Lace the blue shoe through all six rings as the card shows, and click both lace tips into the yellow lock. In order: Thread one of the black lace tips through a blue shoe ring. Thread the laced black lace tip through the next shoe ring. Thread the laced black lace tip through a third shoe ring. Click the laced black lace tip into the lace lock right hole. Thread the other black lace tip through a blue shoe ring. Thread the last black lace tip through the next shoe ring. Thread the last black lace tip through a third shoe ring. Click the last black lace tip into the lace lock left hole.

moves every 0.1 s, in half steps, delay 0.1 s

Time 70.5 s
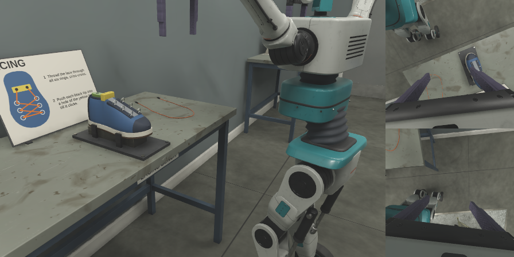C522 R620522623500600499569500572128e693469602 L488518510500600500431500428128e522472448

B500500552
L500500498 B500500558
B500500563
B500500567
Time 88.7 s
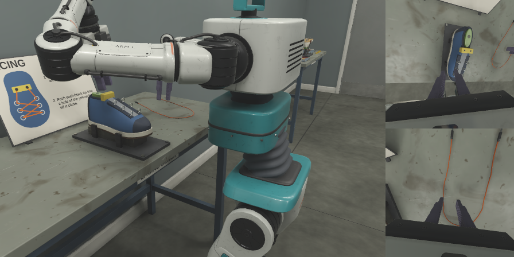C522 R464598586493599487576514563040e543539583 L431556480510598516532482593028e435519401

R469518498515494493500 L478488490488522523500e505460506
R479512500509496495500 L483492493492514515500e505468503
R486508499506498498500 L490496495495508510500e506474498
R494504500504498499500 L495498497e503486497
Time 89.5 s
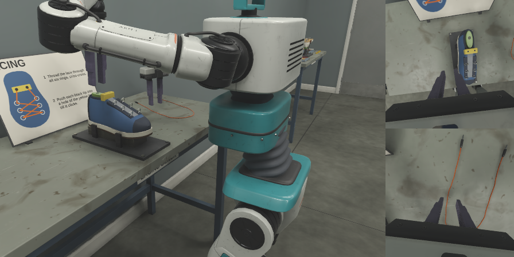C522 R457602586500600500573500569040e531538577 L426553477492600505551500586028e437507402

hold
R497512497500500500478
R495526494
R493536492
R495538494500498500500
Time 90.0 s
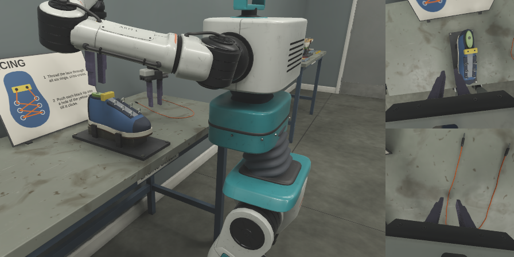C522 R456605585500600500573500569040e531539576 L426553477492600505551500586028e437507402

R497532497
R499524498
R499512498
hold
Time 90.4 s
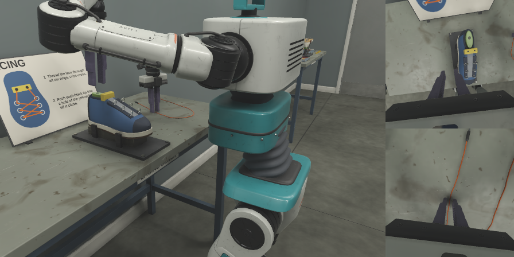C522 R455612584500600500572500569018e530542575 L426553477492600505551500586028e437507402

R500502500500500500482
hold
hold
hold
hold
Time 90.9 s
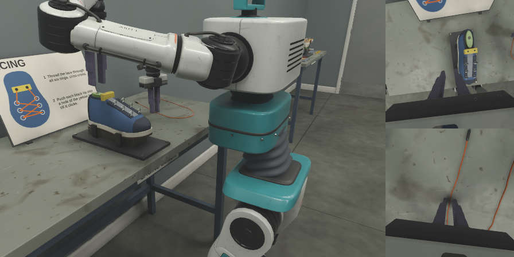C522 R455612584500600500572500569010e530542575 L426553477492600505551500586028e437507402

hold
hold
hold
R505496493500502500500
R508488482500504500500
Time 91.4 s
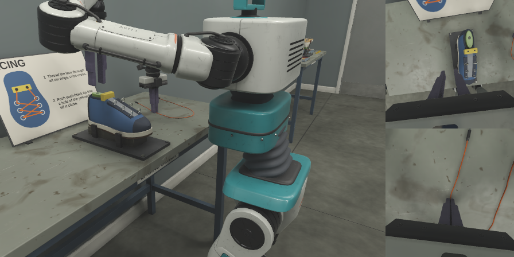C522 R455612584500600500572500569002e530542575 L426553477492600505551500586028e437507402

R515478466500506500500
R522476449500510500500
R529484433500512500500
R535494422499514498500
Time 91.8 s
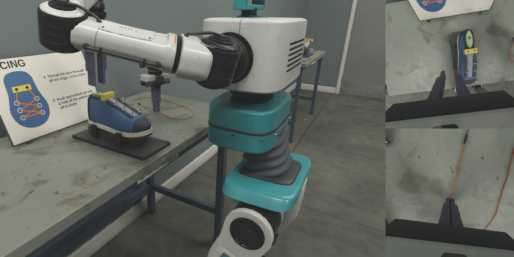C522 R459608575500600501576500565002e534542578 L426553477492600505551500586028e437507402

R536500416499514498500
R534500417497514500500
R536502419499516498500
R534502420499516498500
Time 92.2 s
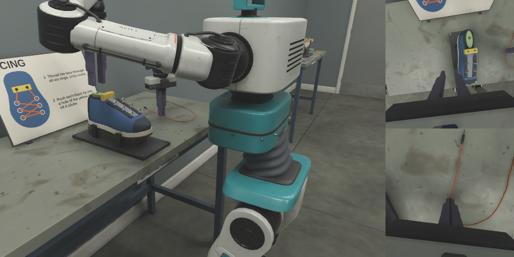C522 R467607558500600500583500556002e539544580 L426553477492600505551500586028e437507402

R529510430499512498500
R525518444497510500500
R517518462
R510512478499504498500
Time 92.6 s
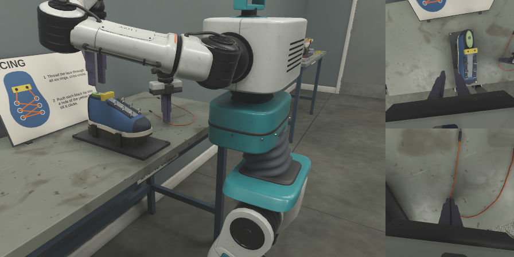C522 R474610544500600500587500548002e540547579 L426553477492600505551500586028e437507402

R504508489
hold
hold
hold
